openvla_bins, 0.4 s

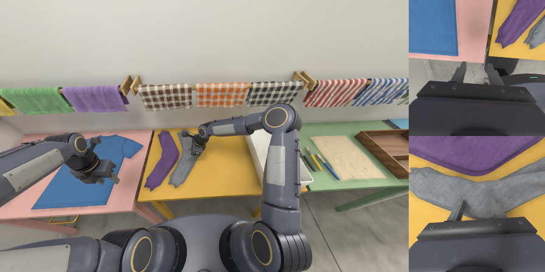R -80 105 789, -42 60 68, -1 -75 66, 59. L -376 177 535, -1 66 75, 100 -4 4, 48. Base. Head -3 49. Camera 691, 0 -66 -75

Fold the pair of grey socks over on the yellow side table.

127 129 129 128 128 128 136 128 128 128 128 128 128 112 128 128 128 128 128
